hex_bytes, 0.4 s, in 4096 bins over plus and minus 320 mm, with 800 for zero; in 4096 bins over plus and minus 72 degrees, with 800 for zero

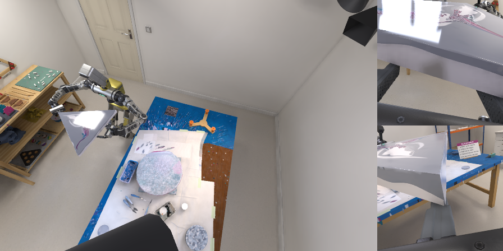R -1089 1369 948, 67 15 -73, -72 -8 -69, 0. L -699 1371 808, -96 23 14, 16 7 99, 110. Base. Camera 2489, 6 83 55, 100 -7 0

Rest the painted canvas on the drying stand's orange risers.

800800800800800800FF48008008008008008000004BF800802
